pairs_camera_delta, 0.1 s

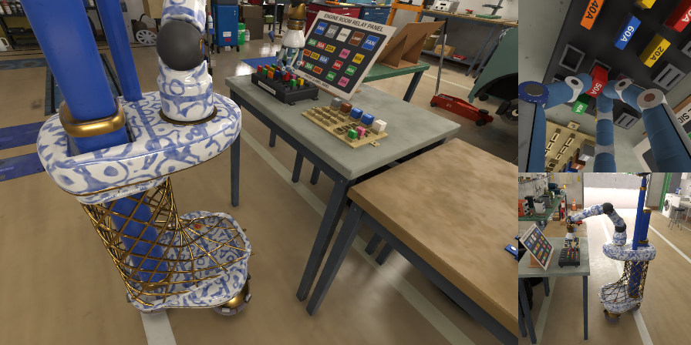R 118 -407 996, -8 77 63, 84 -29 45, 7, tips 0 -23 146, 5 3 145, -5 3 146. Base. Camera 1254, 7 -77 -63

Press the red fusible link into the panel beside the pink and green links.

position x=+0 y=+5 z=+5 grip=+20 thumb thumb_x=+0 thumb_y=+26 thumb_z=-14 index index_x=-31 index_y=-18 index_z=-29 middle middle_x=+31 middle_y=-18 middle_z=-30 | base forward=+0 left=+0 turn_left=+0.0
